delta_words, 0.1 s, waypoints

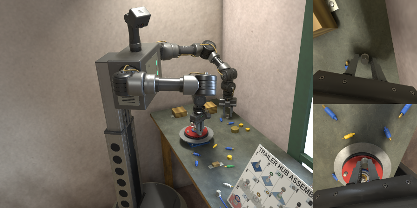R 175 876 1451, 0 100 0, -77 0 -64, 17. L 403 947 1755, 0 100 0, 96 0 -28, 34. Base. Camera 971, -4 43 90, 100 9 0

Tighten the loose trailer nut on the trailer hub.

R left 1 up 1 cw 31 close 7 L right 1 up 1 away 1 B500500500
